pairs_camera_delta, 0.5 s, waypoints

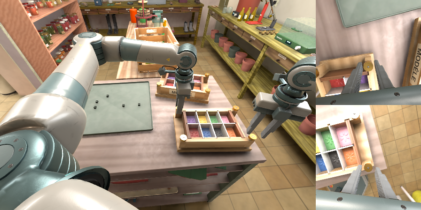R 377 104 532, 0 71 70, 93 26 -26, 39. L 100 15 666, 0 71 70, 0 -70 71, 34. Base. Head 34 45. Camera 1411, 0 -71 -71

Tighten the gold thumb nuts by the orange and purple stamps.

R: position x=-1 y=+20 z=+20 rotation rx=+0.3 ry=-1.1 rz=-1.0 | L: position x=-1 y=+0 z=+1 rotation rx=-0.2 ry=-35.8 rz=-35.7 | base forward=+0 left=+0 turn_left=-0.1
